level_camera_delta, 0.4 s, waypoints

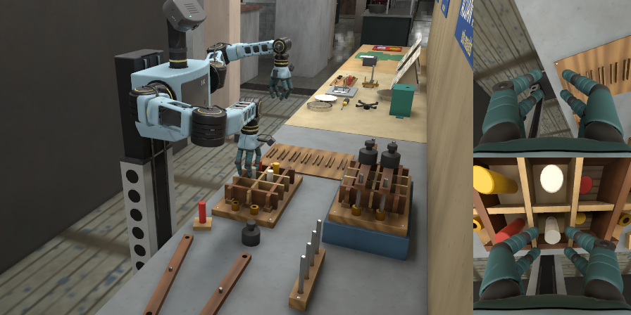R 43 602 1306, -1 100 -3, -40 -4 -92, 38, tips 18 -27 131, 19 27 131, -19 27 130, -19 -27 130. L 195 476 1818, 0 100 1, 73 0 -68, 28, tips 18 22 131, 19 -22 131, -19 -22 131, -19 21 131. Base. Camera 693, 0 39 92, 100 0 0

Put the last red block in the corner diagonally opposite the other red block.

R492462502501495500499t500500500i500500500m500500500r500499500 L500500500t500500500i500500500m500500500r500500500 B500500500
